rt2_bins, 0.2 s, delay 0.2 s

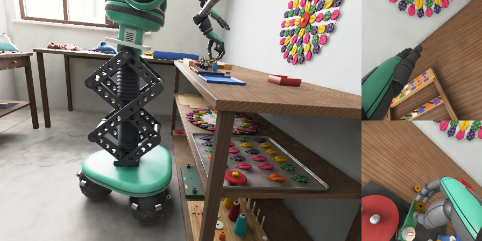R 429 87 887, 0 0 -100, 100 1 0, 22, tips 14 28 125, 24 65 125, 6 67 125, -10 43 56, -22 42 51. L 471 392 1053, 0 0 -100, -100 0 0, 29, tips 56 -104 74, 27 -143 97, 5 -153 102, -18 -145 97, -39 -121 88. Base. Camera 144 -1160 916, 10 94 -31, 99 -7 9

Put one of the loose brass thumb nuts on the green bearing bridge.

0 128 128 128 128 128 128 162 129 124 128 128 132 128 128 131 128 128 128 130 127 129 130 128 128 128 128 128 128 176 128 128 128 128 128 128 128 128 128 128 128 128 128 128 128 128 128 128
